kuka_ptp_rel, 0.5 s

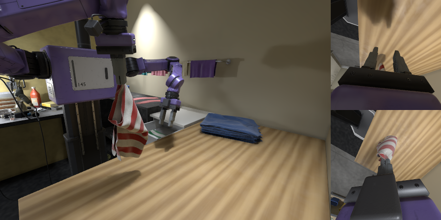R joints 99 28 105 88 -24 -132 -18, 491 -59 1202, -13 15 -98, 74 67 1, 2. L joints 113 73 52 126 -64 -65 -18, 420 211 976, 5 -36 -93, 99 16 -1, 44. Torso joints 829. Base. Camera 900 -298 1230, -67 70 -26, 72 69 1

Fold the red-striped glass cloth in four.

R: PTP_REL {A1 -0.78, A2 -2.77, A3 1.65, A4 -1.24, A5 2.91, A6 -7.54, A7 -11.85}
R: GRIP(0.8)
L: PTP_REL {A1 -4.33, A2 2.29, A3 1.89, A4 -3.27, A5 7.49, A6 7.67, A7 -15.34}
